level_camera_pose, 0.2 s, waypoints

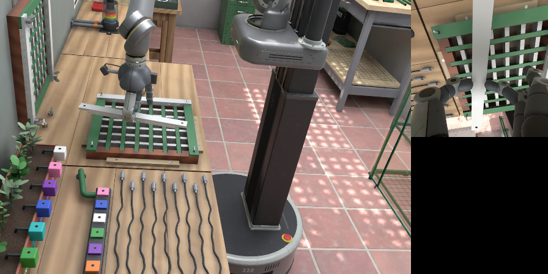R -131 709 1195, 0 100 4, 11 -4 99, 22, tips 0 -25 158, 30 100 174, 0 20 160, -30 101 174. Base. Camera 1600, 7 54 84, 99 -13 0
R467677549500600504511496599022t500500500i500500500m500500500r500500500 B500500500

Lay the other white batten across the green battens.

R475683537500600503498497600007t500504498m500496498
